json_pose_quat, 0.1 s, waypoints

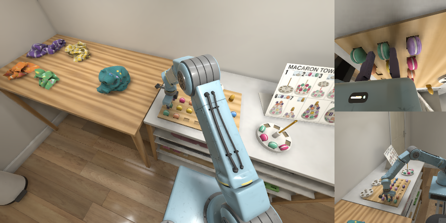R 526 378 38, 0 -1 -100, 100 -1 0, 36. Base. Camera 8 209 712, 54 20 -82, 34 -94 0
{"arm": {"position": [0.526, 0.378, 0.038], "rotation": [0.004, 0.710, 0.704, -0.002], "gripper": 0.036}, "base": [0.000, 0.000, 0.000]}

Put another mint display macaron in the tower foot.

{"arm": {"position": [0.525, 0.378, 0.031], "rotation": [0.004, 0.707, 0.708, -0.001]}}
